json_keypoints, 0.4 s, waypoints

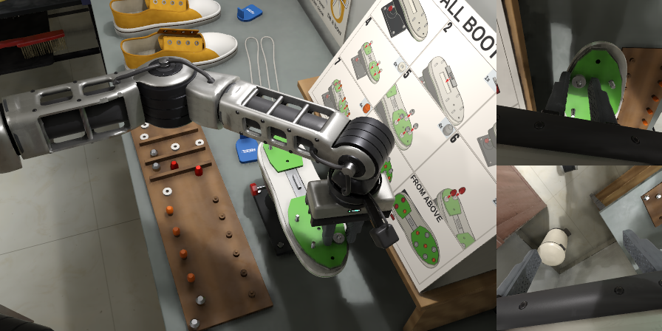R 321 -98 355, 0 0 -100, 0 100 0, 110. L 579 244 172, 0 0 -100, -98 -22 0, 26. Base. Camera 474 -176 873, -5 61 -79, 100 9 0
{"right": {"points": [321.1, -98.0, 475.2, 321.1, -162.8, 355.1, 321.3, -32.8, 355.3]}, "left": {"points": [579.2, 243.8, 291.6, 556.9, 239.1, 171.6, 601.4, 249.3, 171.6]}, "base": [0.0, 0.0, 0.000]}

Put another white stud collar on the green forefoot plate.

{"left": {"points": [545.5, 261.7, 331.1, 523.4, 256.9, 211.1, 567.9, 267.2, 211.2]}, "base": [-0.1, -0.1, 0.000]}
